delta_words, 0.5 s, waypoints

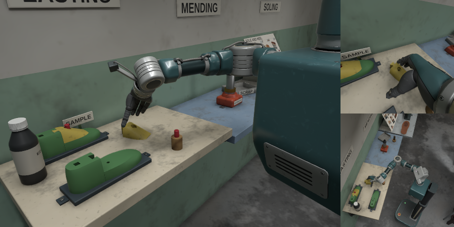R -158 314 755, -44 90 1, 3 1 100, 96, tips 15 -9 124, 21 102 126, 4 103 126, -13 103 122, -28 101 104. Base. Camera 413, -1 38 93, 100 4 0

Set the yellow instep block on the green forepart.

R right 4 down 14 away 59 cw 18t500500501i500500500m500500500r500500500l500500500 B500500500
